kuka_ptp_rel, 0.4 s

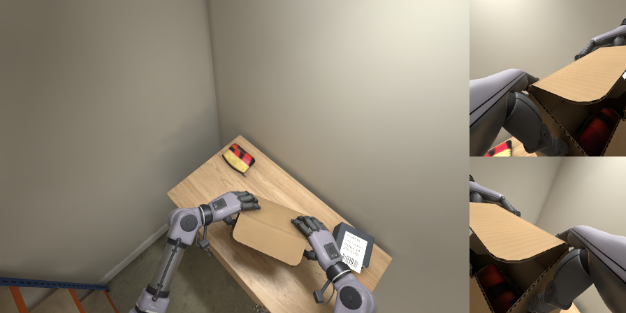R joints -11 1 110 59 -50 -47, 448 -110 1012, 31 50 -81, 73 41 54, 78, tips 15 1 125, 25 94 125, 5 93 126, -15 93 122, -38 92 107. L joints -8 -4 107 56 -56 -50, 455 69 1012, 27 -53 -80, -69 48 -54, 78, tips 15 -1 125, 25 -95 126, 5 -93 125, -15 -93 121, -37 -90 109. Torso joints 746. Base. Camera 224 24 1765, 49 18 -85, 35 -94 0

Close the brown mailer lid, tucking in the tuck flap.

R: PTP_REL {A1 -0.22, A2 0.21, A3 0.14, A4 0.53, A5 0.33, A6 -0.54}
R: GRIP(76.6)
R: SET_thumb({thumb_x 0.9, thumb_y -1.1, thumb_z -1.4})
R: SET_index({index_x -0.3, index_y -2.3, index_z 0.0})
L: PTP_REL {A1 -0.04, A2 0.13, A3 0.23, A4 -0.12, A5 -0.12, A6 0.17}
L: GRIP(66.5)
L: SET_thumb({thumb_x -1.5, thumb_y -5.6, thumb_z -0.3})
L: SET_index({index_x 0.0, index_y 0.8, index_z -0.6})
L: SET_middle({middle_x 0.0, middle_y 3.2, middle_z 0.0})
L: SET_ring({ring_x 0.0, ring_y 4.8, ring_z 0.1})
L: SET_little({little_x 0.2, little_y 3.8, little_z 1.9})
